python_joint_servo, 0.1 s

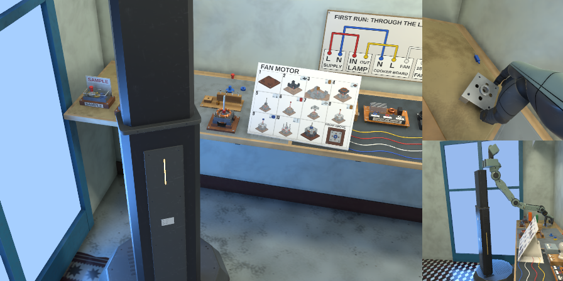R joints 21 29 52 13 -45 -22, 724 -193 28, 0 0 -100, 100 -9 0, 48, tips 20 10 149, 19 103 150, 8 52 82, -13 49 73. Torso joints 777. Base. Camera -1432 219 1183, 78 -24 -58, -28 -96 1
arm.servo_j([0.369, 0.498, 0.904, 0.234, -0.785, -0.391])
arm.gripper.move(0.048)
arm.move_thumb(0.020, 0.010, 0.149)
arm.move_index(0.019, 0.103, 0.150)
arm.move_middle(0.008, 0.052, 0.082)
arm.move_ring(-0.013, 0.049, 0.073)
torso.move(0.777)
base.move(0.000, 0.000, 0.000)

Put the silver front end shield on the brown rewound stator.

arm.servo_j([0.372, 0.495, 0.920, 0.233, -0.801, -0.390])
arm.gripper.move(0.033)
arm.move_thumb(0.022, 0.043, 0.144)
arm.move_index(0.023, 0.069, 0.145)
arm.move_middle(0.008, 0.052, 0.079)
arm.move_ring(-0.013, 0.049, 0.071)
